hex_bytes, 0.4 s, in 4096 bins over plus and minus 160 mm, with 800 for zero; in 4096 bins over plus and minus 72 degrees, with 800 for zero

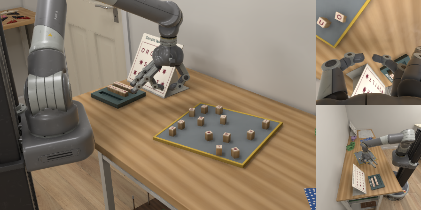R -2 663 1504, -7 100 0, -99 -7 -10, 20, tips 0 -23 158, 30 125 157, 0 21 160, -30 125 157. Base. Camera 748, -2 44 90, 100 5 0

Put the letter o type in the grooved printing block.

B654D77F181F7E6A07DE2800800800800800800800800800800800800800800800
